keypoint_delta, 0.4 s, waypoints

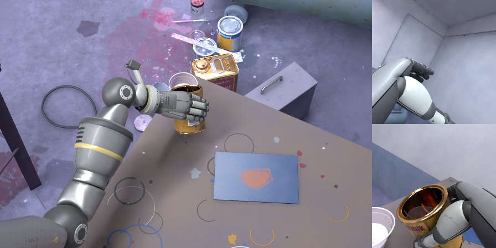R -4 1216 826, 32 88 35, 94 -27 -19, 69, tips 13 -1 105, 17 82 106, 3 79 105, -10 78 102, -23 80 90. L -277 667 753, 96 16 -23, -27 35 -90, 81, tips 13 10 103, 18 -89 104, 3 -89 105, -11 -90 102, -24 -88 86. Camera 1323, -1 84 54, 100 1 0

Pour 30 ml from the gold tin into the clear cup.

R500501506513496497486503503t500543494i500484502m500485499r501493500l500500500 L500500500499500500500500500
